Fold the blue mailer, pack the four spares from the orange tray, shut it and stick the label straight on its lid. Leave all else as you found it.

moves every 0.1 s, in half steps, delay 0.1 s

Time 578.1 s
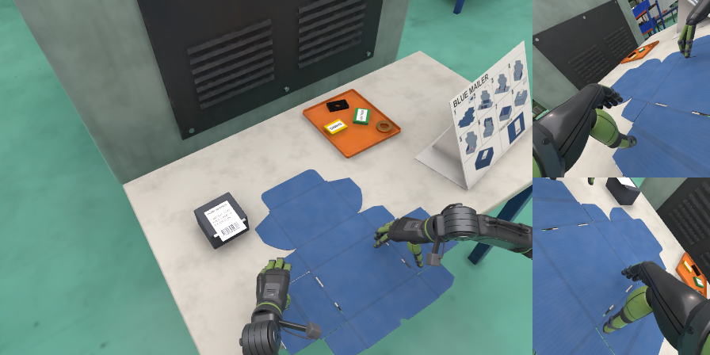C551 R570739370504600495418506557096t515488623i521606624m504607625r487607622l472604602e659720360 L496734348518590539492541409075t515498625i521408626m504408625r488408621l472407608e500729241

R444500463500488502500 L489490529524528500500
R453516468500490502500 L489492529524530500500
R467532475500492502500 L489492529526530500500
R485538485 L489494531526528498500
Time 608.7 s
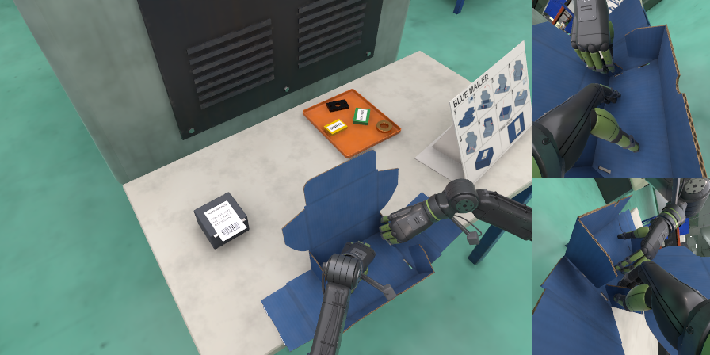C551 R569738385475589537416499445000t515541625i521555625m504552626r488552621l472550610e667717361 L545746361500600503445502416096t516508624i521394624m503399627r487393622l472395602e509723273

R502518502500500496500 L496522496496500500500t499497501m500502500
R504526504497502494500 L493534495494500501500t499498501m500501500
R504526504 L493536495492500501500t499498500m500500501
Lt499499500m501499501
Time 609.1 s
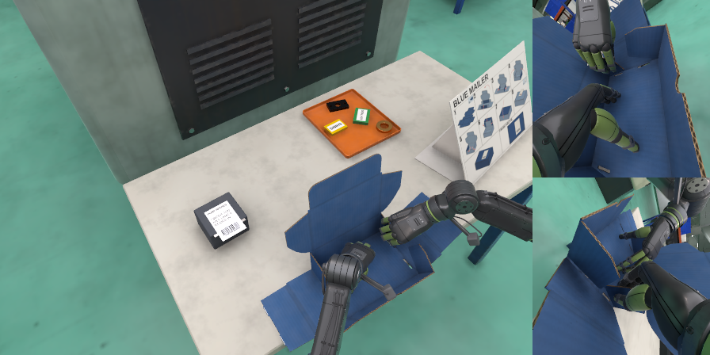C551 R570739384476590537416500446000t515541625i521555625m504552626r488552621l472549610e667717361 L545746361500600502445502416096t516508624i521394624m503398625r487393622l472395602e509723273

Lt499501500m501499501
Lt499501500m501498501
Lt499502499
Lt499503499m501497501
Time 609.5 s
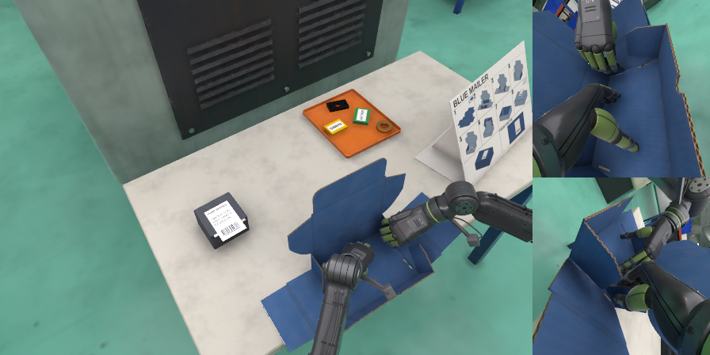C551 R570740384476590537416500446000t515541625i521555625m504552626r488552621l472549610e667717361 L545746361500600502446502416096t515508624i521394624m504397625r487393622l472395602e509723274

Rt502521491i499487494m501492496l501499499 L493530495t499506498i500497499m501493500r500497498l500497498
Rt504531484i498482491m501489494r500498499 L495494492494498501500t499517493i500485491m501483493r500487492l500490493
Rt504534482i498480490m501488494r500497499 L495454490496492500500t501530481i500476483m501471482r500478484l498482484
L499430486498480500500t499527479i500481485m501478483l498485486
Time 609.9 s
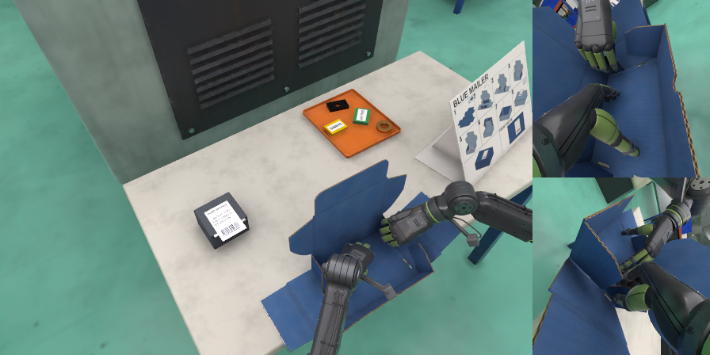C551 R570741384476590537416500446000t517541625i526554625m505552625r488551621l473549609e667717361 L544745359500600499447500415096t515518621i521386620m504386622r487385617l472390598e508723273

R502510502t502535481i493482491m500489494l500498499 L500434474500468500500t500513488i500489490m500490490
R502512502i496480490l501498499 L501448470500464498500m499497497r500495496l499496496
R502514502 L500460474502464496500l499496496
R502516502 L498470478503464492500m500499500
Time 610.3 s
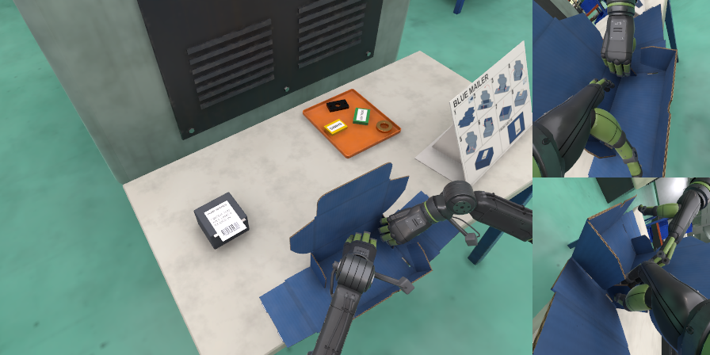C551 R569741385476590537416500446000t516542624i520555625m505552626r487550621l472548608e667717361 L544732355501600500468500405096t515537607i521371607m504370608r487370605l471379588e505719273

R504518502t503533483i500478490 L496478480505464489500t499499500l499497496
R504518502 L496484480507466489500t500499500
R504520502 L494486482509466487500
L494492484509466487500
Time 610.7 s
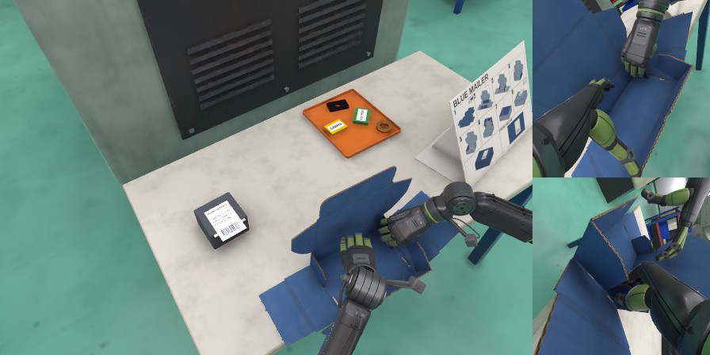C551 R569742385476590537416500446000t516543624i520555626m504552625r487550621l473548608e667718360 L543728351508599506495507400096t515536606i521370607m504369608r487369604l469375584e504721269

Ri499478489 L495496486509468487500
Rl500500501 L495498486509468485500
L495498486511468485500
L495498486511468485500
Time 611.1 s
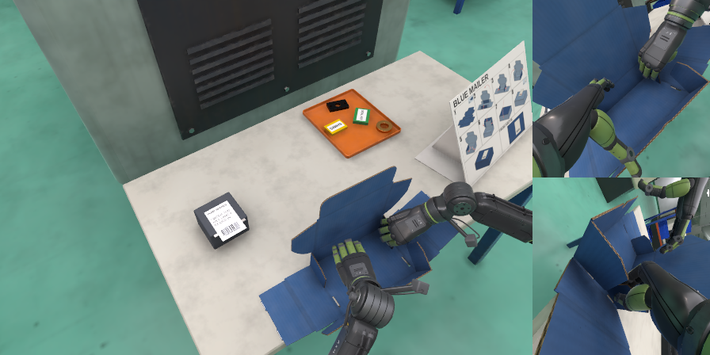C551 R569742385476589537416500446000t516542624i521555626m504552625r487550621l473548609e667718360 L542727348516597516521513403096t515536606i521370607m504369608r487369604l469375583e505726264

L495498486511468485500
L495500488511468485500
L495500488511468485500
L497502488511468485500
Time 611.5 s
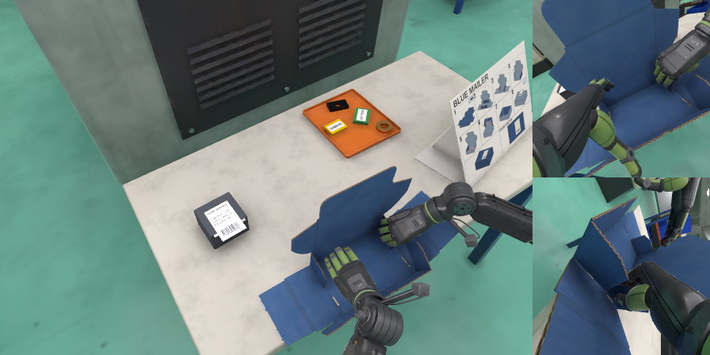C551 R569742385476589537416500446000t516542624i521555626m504552625r487550621l473548609e667718360 L541726346521593529545517412096t515536606i521370607m504369608r487369604l469375583e507731260

L497502488511468485500
L495502488511468485500
L495504488513468487500
L497508488513468487500
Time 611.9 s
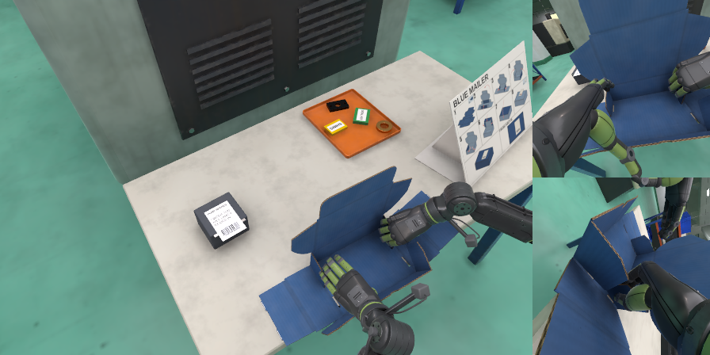C551 R569742385476589537416500446000t516542624i521555626m504552625r487550621l473548609e667718360 L540726344523589541564518425096t515536606i521370607m504369608r487369604l469375583e512737257

L497514488515468491500e524528480
Rt502532483l500500499 L495532490518474500500e520528460
L495544494519482508500e517528446
L487538515511492507500
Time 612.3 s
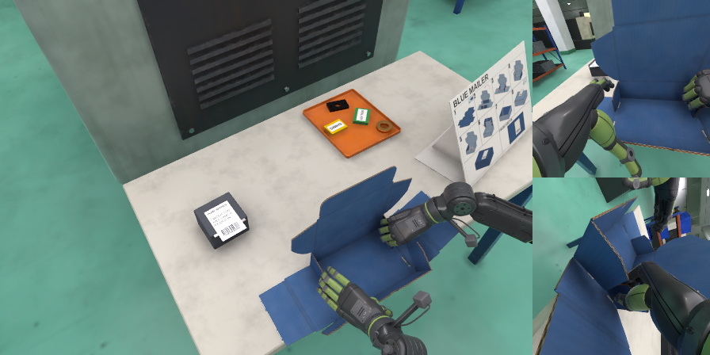C551 R569742385476589537416500446000t516542624i521555626m504552625r487550621l473548609e667718360 L539731342515581557581523446096t515536606i521370607m504369608r487369604l469375583e517744251

L479526536502498502500
L483512532
hold
hold
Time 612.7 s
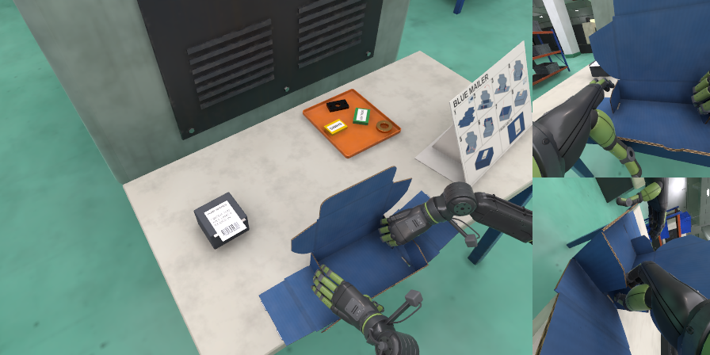C551 R569742385476589537416500446000t516542624i521555626m504552625r487550621l472549608e667718360 L536736347512579560582526448096t515536606i521370607m504369608r487369604l469375583e518745248

hold
L495502513498502496500
L492506523495502492500
Rt501532483i498477488l500499500 L494510521491502485500
L497514510486502479500t500500501
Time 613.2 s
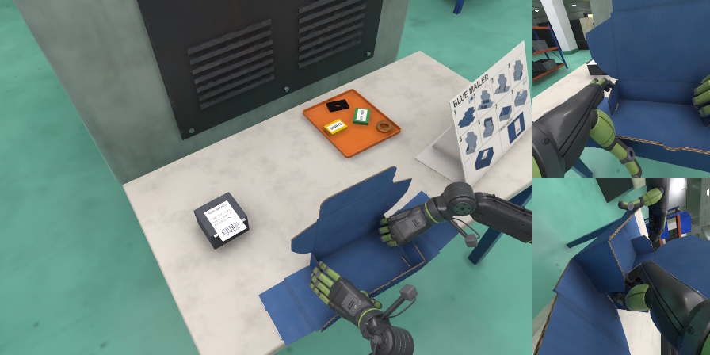C551 R569742385476589538416500446000t516542624i521555626m504552625r487550621l472549608e667718360 L535736349516580557582521447096t515536606i521370607m504369608r487369604l469375583e518745250

R502518500 L498512504486500481500
R502516500 L500514502488500483500
R502512500r500499500l501501500 Li497503503
R500508500 L498514502493500493500i495505505m499501501
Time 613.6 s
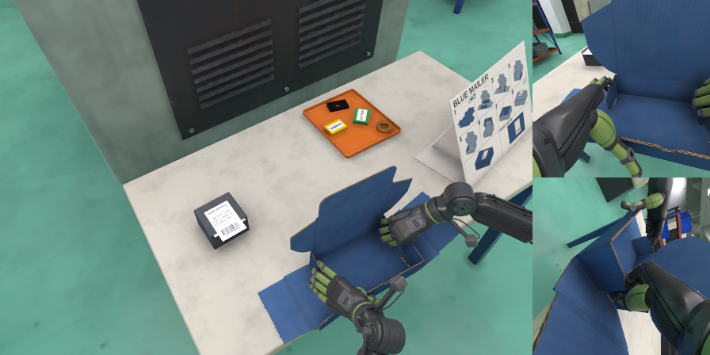C551 R569742385476589538416500446000t515542624i521555625m504552625r487550621l472548609e667718360 L536737350526581552583509446096t515536607i525366603m504368608r487369604l469375583e518744253

Li494507506m499502501
L498514502t501500499i493509506
Li493510506
Li492511506m501502500
Rt500525489i499482492m500492496 Lt500496504i493513509r500505505l501504505
R496504498t500509497i500494498m500497499r500499500 L498514500t499495505i495510508m501500500
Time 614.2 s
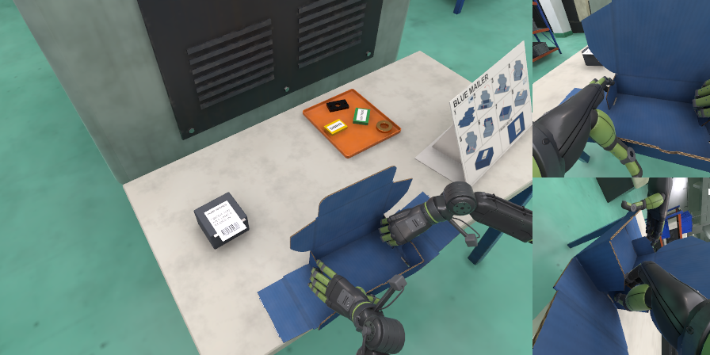C551 R569742385476590537416500446000t515542624i521555625m504552625r487550622l473549609e667718361 L535737350525581552584509446096t516537605i525366604m503370608r487369604l469375583e518744253

R495494494t500499500i500501500m500501500r500501500l500501500 L496512500r500506505
R504464482t500497500i500503500m500503500r500504500l500504500 L494512503t500501498i496509507r500504503l501502503
R517432470498500500500t500496500i500505500m500505500r500506500l500505500 L494510501i495510507
R534420475488504505500t500492499i500508499m500509499r500511500l499512501 L496510498
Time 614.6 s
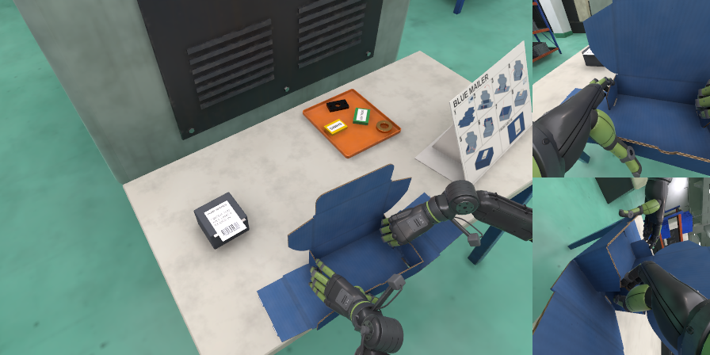C551 R570737382477590537416500446002t515539625i520557626m504554626r487552621l473551609e667717361 L534737350525581552584509446096t515535608i527366605m504369608r487376610l471379589e518744253

R547426483479508510500i501505500m500507500l499510500 L496508500
R552436495471510513500t500495500i500501500m500504500l499508500 L496508500i495510507
R550446501469512513500i500498500l500504500 L496508500
R551452505469512513500i500498500 Li495505503
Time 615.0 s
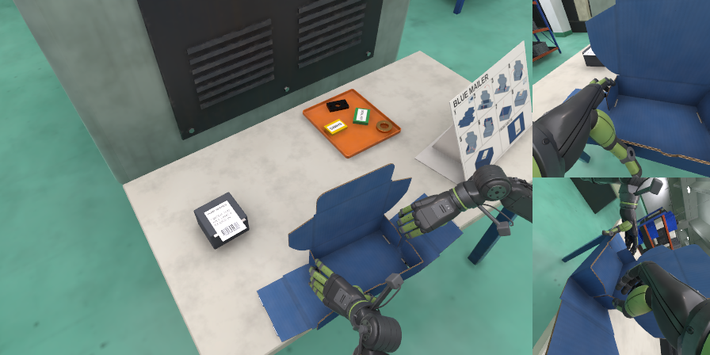C551 R580722379472593524413485453015t515532624i521563625m504562625r487562621l472562609e675712362 L534736350526581552584508446096t515536606i526368607m504370608r488376611l471381591e517743253

R551456507469512515500t500501500 Lt500496504i495507504m500502501
R553462513469514517500
R558470517472514519500
R562480522476514520500 Lt500497502m500501501
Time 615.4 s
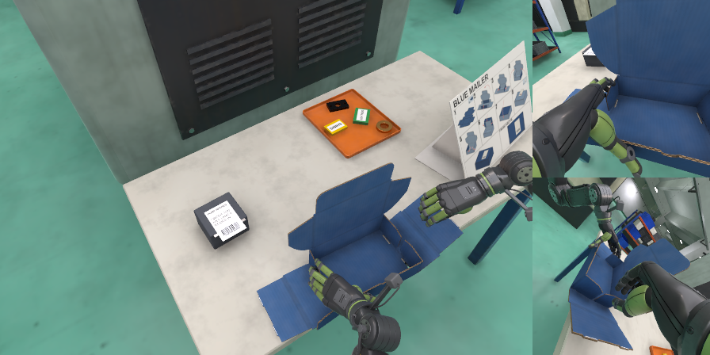C551 R591713380462592506412465467014t515532624i521561625m504562625r487562622l472564609e685711358 L533736350526581552584508446096t515534609i526368606m504371609r488376611l471381591e517743253

R565490526480516524500 Lt500497502i495508505m500502501r500501501
R567500532480518526500 Ll500500499
R568506534482518526500e558508452
R566508536484518526500e550510453 Lt500498501
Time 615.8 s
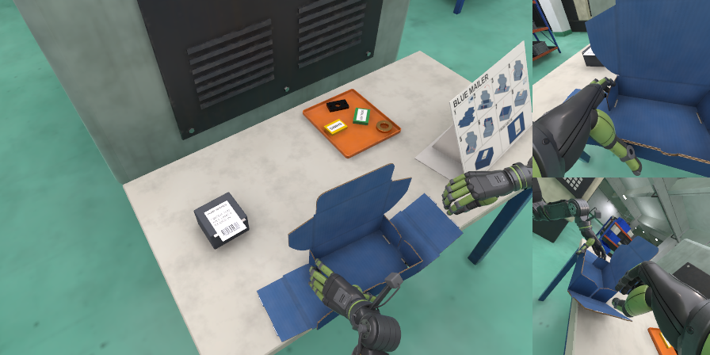C551 R605711386445584498418446484014t515532624i521561625m504562625r487562622l472564609e699713350 L534736350526581552584508446096t515532610i526369607m504372609r488377612l472382592e517743254

R562508534486516523500e538514456
R538504520491510515500 Ll499498498
R511502507
R496500500 Lm500500501
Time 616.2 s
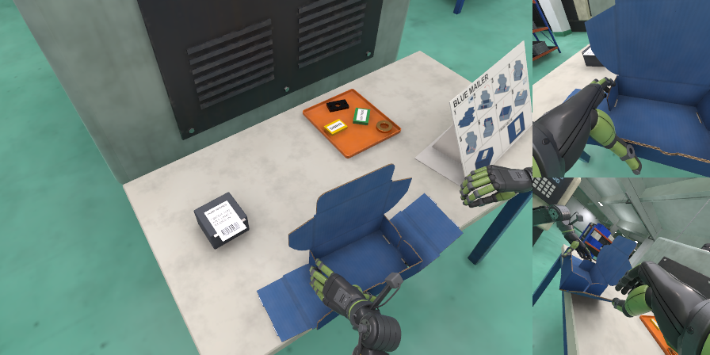C551 R616712392433574497426433497014t515532624i521561625m504562625r487562622l472564609e707715341 L534736350526582552583508446096t515531610i526369607m504372609r488377612l472384593e517743253

hold
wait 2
Ll500498498
R496500498
hold
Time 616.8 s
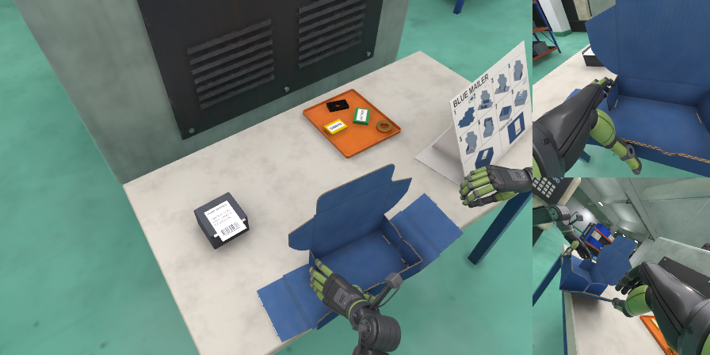C551 R616712392434575497425434497014t515532624i521561625m504562625r487562622l472564609e707715341 L534736350526582552584508446096t515531610i526369607m504372610r488377612l472383593e517743253

hold
R496500500
hold
R504516496499504506500t500494500i500506500m500505500r500505500l500506500
R513544489500512516500
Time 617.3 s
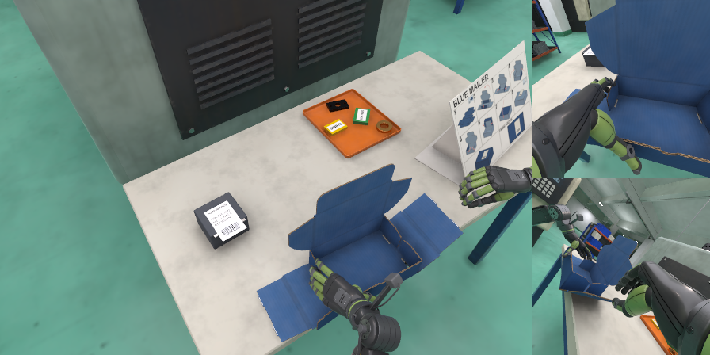C551 R615712392433575497426433497014t515532624i521561625m504562625r487562622l472564609e707715341 L534736350526582552584508446096t515531610i526369607m504372610r488377612l472383592e517743253

R519568492500514524500 Li495507505
R516576504500510526500
R503578512500504524500e462570463
R491576507500502520500 Lm500501500
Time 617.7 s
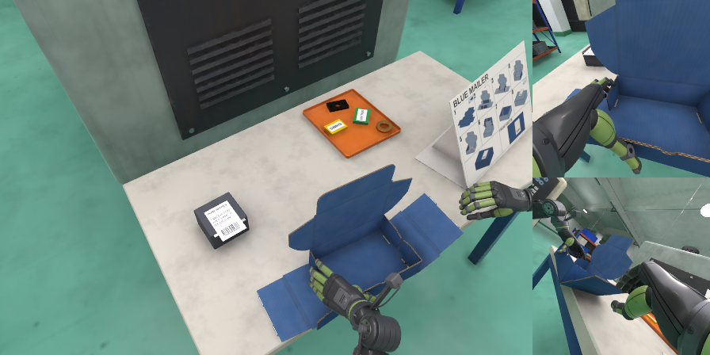C551 R619726391421562503438421503025t515527624i521567625m504567625r487567622l472569609e706729330 L534736350526582552584508446096t516531611i526369607m504372610r488377612l472383592e517743253

R473558495501500512500
R456530480501500506500
R456510480
R475502490
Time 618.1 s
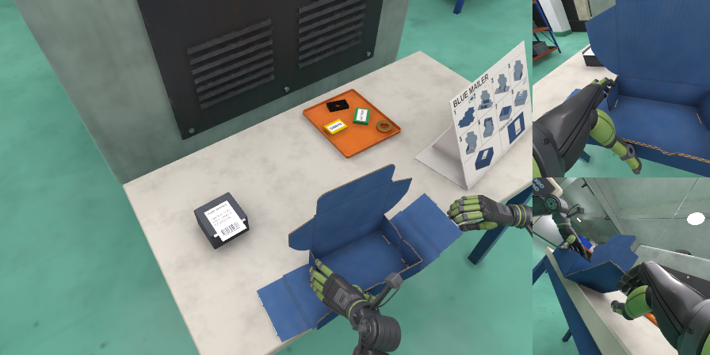C551 R612736389416555504445416503025t515527624i521567625m504567625r487567622l472569609e699739325 L534736350526581552584508446096t516531611i526369607m504373610r488377612l472383592e517743253

hold
hold
hold
hold
R477480486500494500500t500490500i500510500m500510500r500510500l500510500
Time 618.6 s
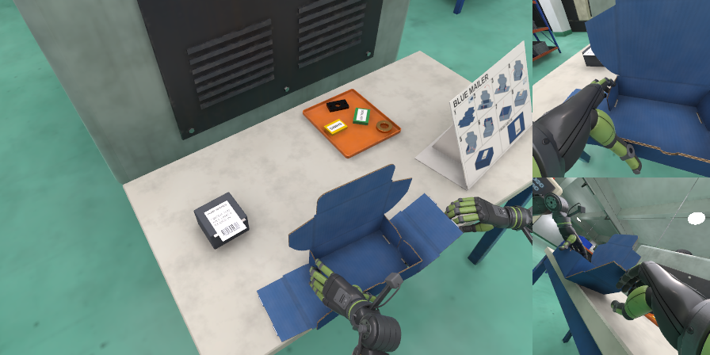C551 R610736388416555504445416503025t515527624i521567625m504567625r487567622l472569609e698740325 L534736350526582552584508446096t515531611i526369607m504373610r488377612l472383592e517743253

R454462476500490498500
R438454478501484494500e490480543
R434456482501480490500m500503500e482472560 Lt500499501
R432462486501478486500e470468567
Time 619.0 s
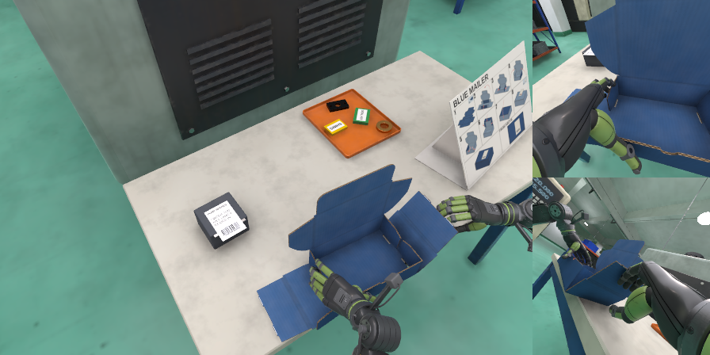C551 R601729384418557496443418497044t515517624i521577625m504576625r487577622l472579609e696738330 L533736350526581552584508446096t515531611i526369607m504373610r488377612l472383592e517743253

R430466487502476484500
R428472481504474480500 Li495508505r500501500
R425480475504474478500
R431492474506478475500
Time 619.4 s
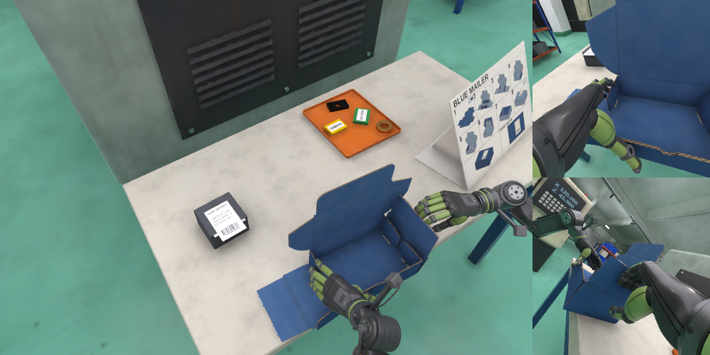C551 R588724381427566485435425486045t515517624i521577625m504577625r487577622l472579609e688731344 L533736350526581552584508446096t516530611i526369607m504373610r488378612l472383592e517743254

R442500479507480473500
R450506481511482471500
R454510482511484471500
R463518488513488469500 L498512498
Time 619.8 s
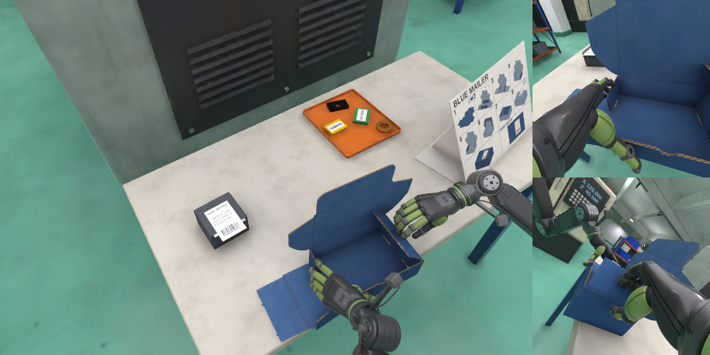C551 R576724376447582478424443470043t515517624i521574625m504577625r487577622l472579609e676724355 L533736350526582552584508446096t515530611i526370607m504373610r488378612l472383592e517743254

R473526495515492468500i500505501
R480528498515496468500
R482530498515496466500i500501500
R484530498515498466500
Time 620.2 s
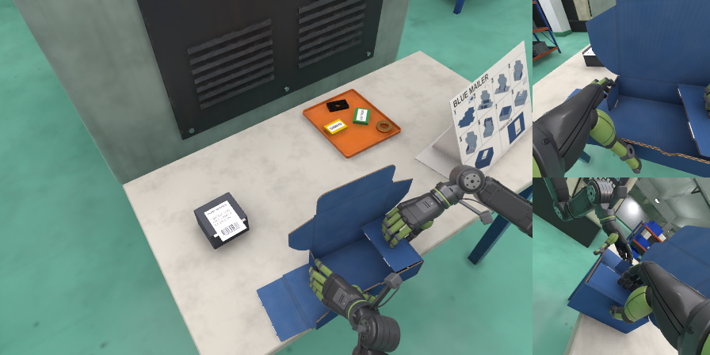C551 R571730375468594485415465460045t515517624i521578626m504576625r487577622l472579609e667718360 L533736350526581552584508446096t515530611i526370607m504373610r488378612l472383592e517743253

R488532497515500468500i500499499m500501500
R494536497513500473500i500499500
R500538498510500479500
R500524500507500487500t500502500
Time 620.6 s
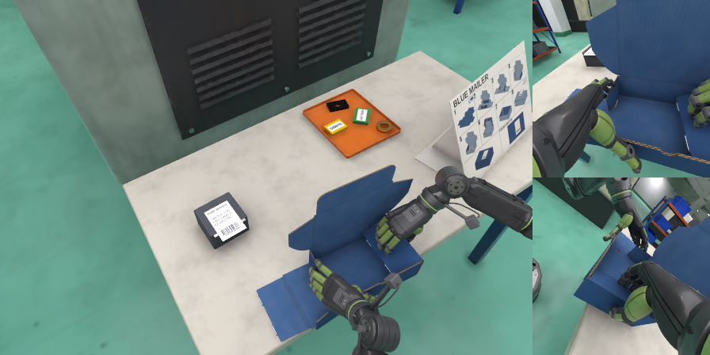C551 R570737375490599494410488457047t515516624i521578625m504578625r487577622l472579609e661714363 L533736350526581552584508446096t515530611i526370607m504373610r488378612l472383592e517743253

R500508500t500504500i500498500r500495500l500495500e500494502
Rt500501500i500499500r501500500l501500500e504494502
Rm500499501r500501500l500501500
R500500500t500506499i500496499m500499500r500499500l500498500
